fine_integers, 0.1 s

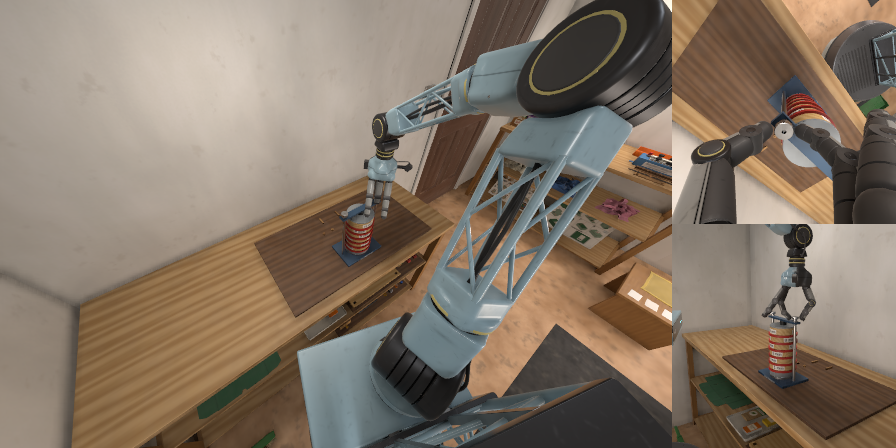R 618 -176 298, 0 0 -100, -89 46 0, 29, tips 0 -28 175, 30 112 167, 0 25 177, -30 114 166. Head -17 48. Camera 15 180 884, 64 -20 -74, -29 -96 0
61794,-17590,29796,16334,-26816,-21,2922,0,-2754,17521,3034,11219,16741,0,2499,17742,-3034,11353,16587,-2974,8377

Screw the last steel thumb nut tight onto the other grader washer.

61762,-17603,29631,21033,-23394,-99,3025,0,-2795,17517,3034,11821,16210,0,2517,17737,-3034,12219,15929,-2977,8379
